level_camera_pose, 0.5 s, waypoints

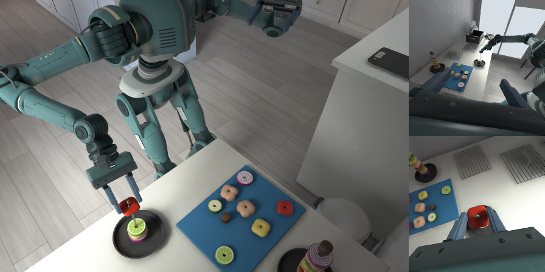R -191 667 402, 38 76 -53, -80 -1 -60, 45. L 191 417 867, -53 36 -77, -79 12 60, 110. Base. Camera 853, 0 72 69, 100 0 0
R452667350538576447420499440045 L548604467447536423421512560110 B500500500

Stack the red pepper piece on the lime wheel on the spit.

R452688350538575447420498440043
